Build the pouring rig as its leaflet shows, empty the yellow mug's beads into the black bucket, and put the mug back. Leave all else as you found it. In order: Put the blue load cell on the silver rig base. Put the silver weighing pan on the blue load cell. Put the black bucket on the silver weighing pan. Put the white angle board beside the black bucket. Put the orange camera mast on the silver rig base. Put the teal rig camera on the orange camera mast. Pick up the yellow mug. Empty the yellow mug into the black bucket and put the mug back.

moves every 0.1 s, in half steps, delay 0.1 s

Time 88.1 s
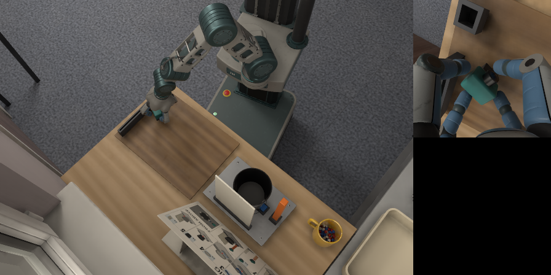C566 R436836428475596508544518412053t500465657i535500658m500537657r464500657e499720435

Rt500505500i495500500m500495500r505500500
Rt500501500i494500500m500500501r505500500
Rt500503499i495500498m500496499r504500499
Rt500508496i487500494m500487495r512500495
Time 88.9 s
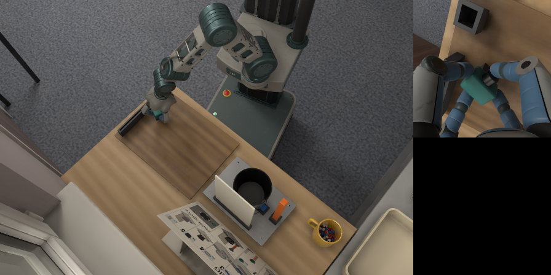C566 R436836428475596508544518412043t500471657i529500657m500533657r470500657e499720435

R500476500
R500476500
R500482500
hold
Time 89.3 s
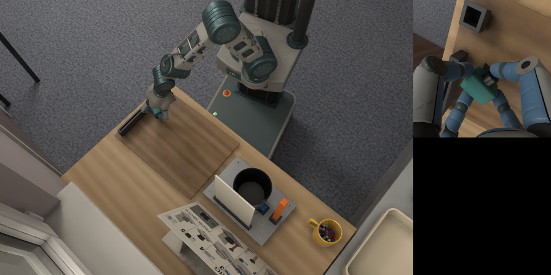C566 R436831428475596508544518412043t500471657i529500657m500533657r470500657e502718436

hold
hold
R504482497496492498500
R512464490493482496500
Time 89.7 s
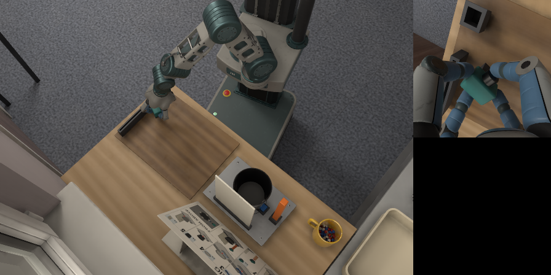C566 R436831428475597507544518412043t500471657i529500657m500533657r470500657e502718436

R530448477488474496500
R548444460486466497500
R563444445486464497500
R572446436487464495500
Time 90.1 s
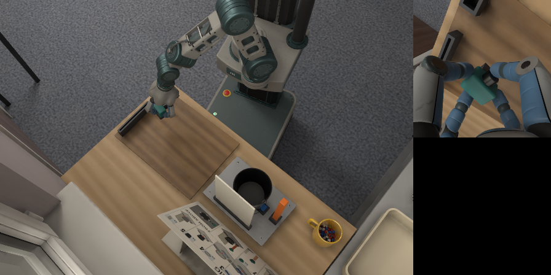C566 R443820421477597494561510422043t500471657i529500657m500533657r470500657e512713440

R577450432488464496500
R579452428491464500500
R579454427493464501500
R579454427494464499500
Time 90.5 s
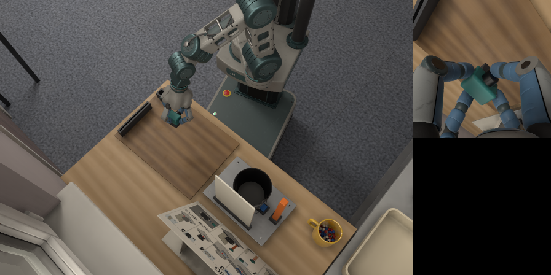C566 R459809407480596482579505439043t500471657i529500657m500533657r470500657e527710443

R577454427496464500500
R577452427496464500500
R578452426497464501500
R576454425498464504500
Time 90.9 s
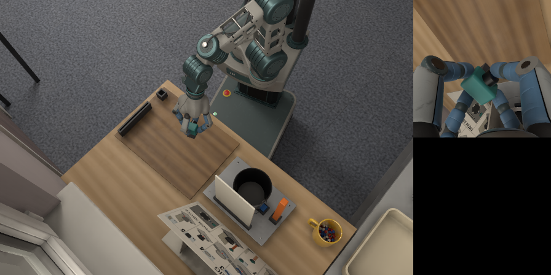C566 R476800391486596475592504462043t500471657i529500657m500533657r470500657e538709446

R576456425498464504500
R576456425498464504500
R576456425498464504500
R576456425498464504500
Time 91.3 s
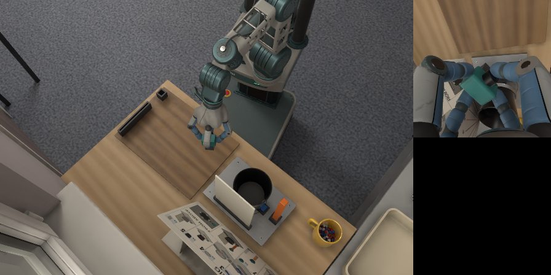C566 R492790376489595471599507487043t500471657i529500657m500533657r470500657e543709448

R576458425498464504500e506502480
R577458423500462504500
R577458423499464506500
R575458422499464506500
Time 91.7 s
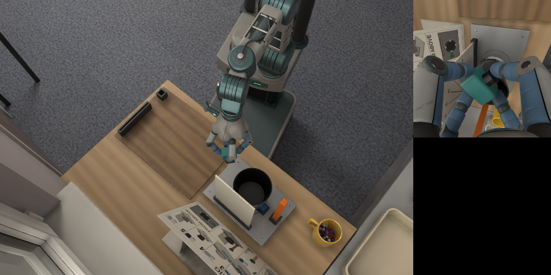C566 R508781360494595469599510513043t500471657i529500657m500533657r470500657e544710444

R574460424500466504500
R577460423502466505500
R578458421502466505500
R578458421502466505500
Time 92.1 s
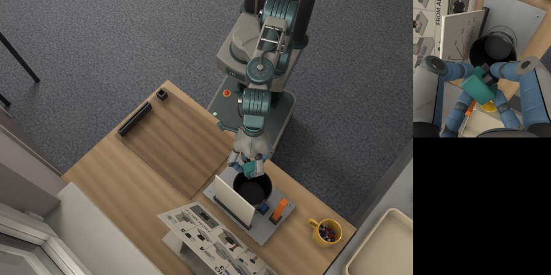C566 R524773343498595469592514537043t500471657i529500657m500533657r470500657e543712435

R574460419503466506500
R573466421505466507500t500513495i477501489m501476489r521501490
R568482427508466506500
R557500440508466506500
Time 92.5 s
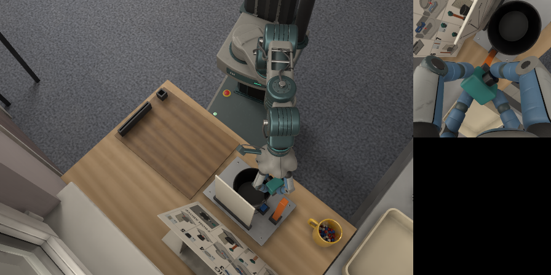C566 R540765327500596473579516559043t500471657i529500657m500533657r470500657e543718418

R532520460505474503500
R516532483502484501500
R501524498500494500500
hold
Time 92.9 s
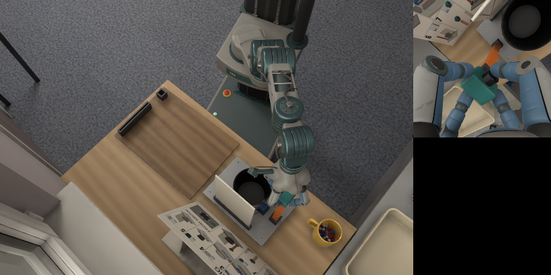C566 R546769321501597477568516571043t500471657i529500657m500533657r470500657e542726404

hold
hold
hold
R502502501
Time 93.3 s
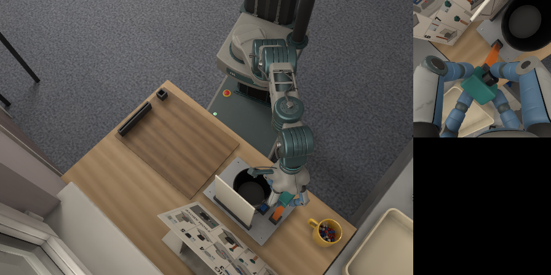C566 R546770321501597477568516571043t500471657i529500657m500533657r470500657e542726405

R500506500
R498510499e504508497
R498510499
hold
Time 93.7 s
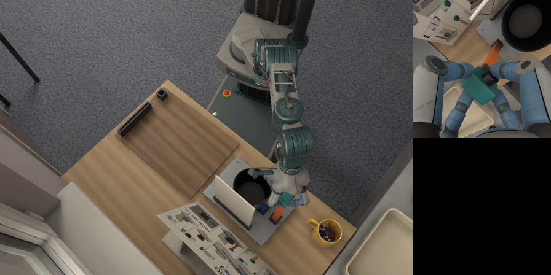C566 R546771321501597477568516571043t500471657i529500657m500533657r470500657e543726405

hold
hold
R499512502
R499524502
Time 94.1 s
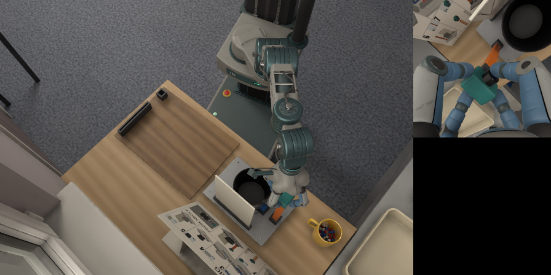C566 R546772320501597477568516571043t500471657i529500657m500533657r470500657e543727405

R502526501
R500518500
R497508501
hold
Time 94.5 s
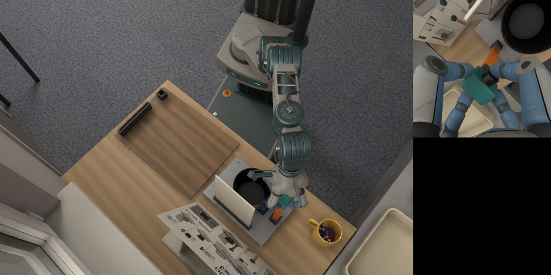C566 R546776321501597477568516571043t500471657i529500657m500532657r470500657e546728406

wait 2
R500504500t500509497i482501493m501482493r516501494
Rt500503499i494500498m500494498r506500498
Rt500499500i501500500m500501500r499500500
Rt500497500i503500500m500503500r497500500
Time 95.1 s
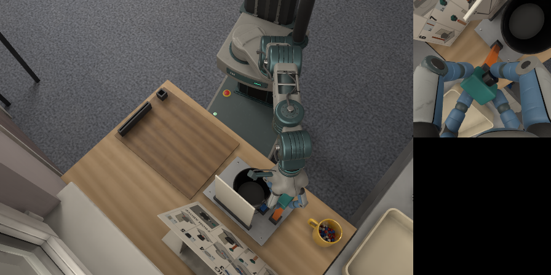C566 R547776321501597477568516571044t500470657i530500657m500533657r470500657e546727406

R498504499t500495500i505500500m500505500r495500500
Rt500489500i513500500m500511500r489500500
Ri511500500m500508500
Ri507500500m500504500
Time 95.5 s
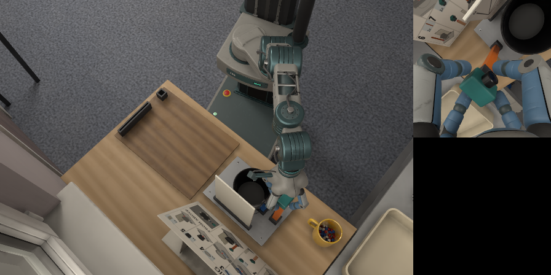C566 R546777321501597477568516571056t500464657i536500658m500539657r464500657e546728406

Ri502500500
hold
Rt500500501
R500498500
R500492500
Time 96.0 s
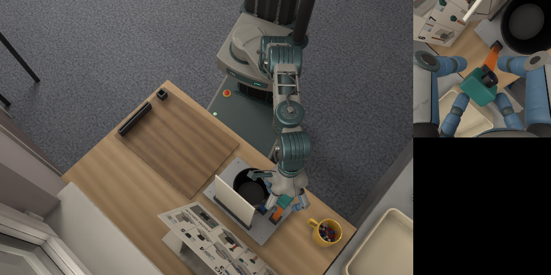C566 R546777321501597477568516571067t500457657i543500658m500543657r457500657e546728406

R500472500
R501452498
R498446499
R498452499
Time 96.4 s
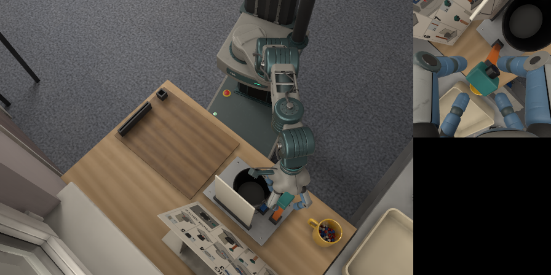C566 R547769320501597477568516571066t500457658i543500658m500543657r457500657e544727405

R499472502
hold
hold
hold
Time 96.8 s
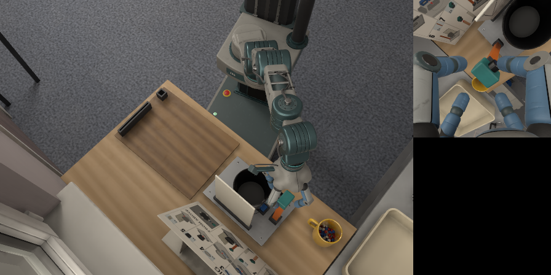C566 R547764321501597477568516571066t500457658i543500658m500543657r457500657e538727402

hold
R512480507496504495500t500488500i512500500m500511500r489500500
R533466511490512493500t500476500i523500500m500523500r477500500
R563482518488518489500t500476500i525500500m500525500r475500500
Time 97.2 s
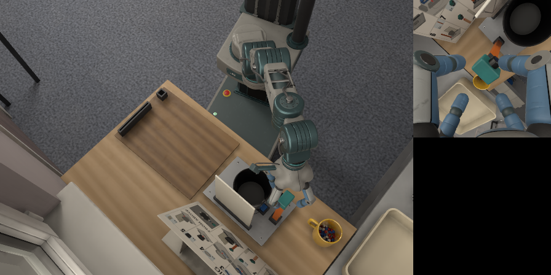C566 R548762321503597475570516570078t500451658i548500658m500548657r452500657e537726403

R594514516486520488500t500485499
R593542495487522486500
R578560473487524486500m500503500
R563580458489526490500
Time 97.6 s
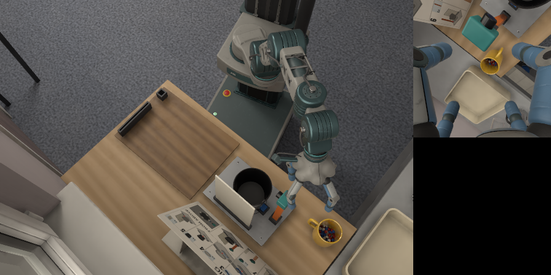C566 R565766322507594465581515557119t500431657i569500658m500569657r431500657e547720413

R558590458490524497500
R560596464489524503500
R558596467487524507500
R564592468485524515500
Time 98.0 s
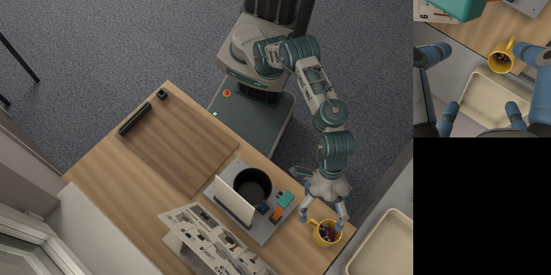C566 R577785313502591458590517540120t500431657i569500658m500570658r431500657e557724410

R568586470483524523500
R560580475481522528500
R545574483481520528500
R526562493485516524500
